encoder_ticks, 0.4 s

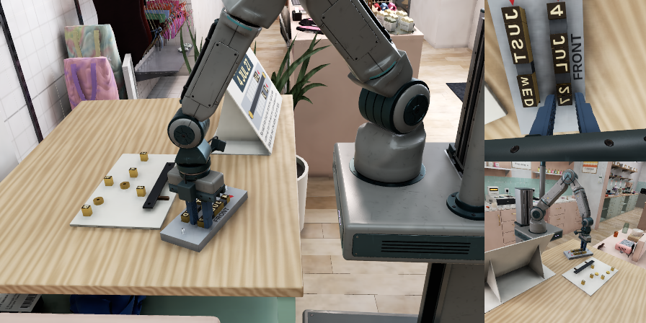R joints -36 34 -21 120 24 30 109, 468 142 38, 0 0 -100, -93 36 0, 25. Torso joints 559. Base. Camera 253 916 629, 13 -86 -49, -99 -11 -6
1633,2431,1809,3414,2319,2390,3291,25,559,0,0,2048

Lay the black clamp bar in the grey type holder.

1635,2407,1791,3395,2294,2432,3282,33,559,0,0,2048
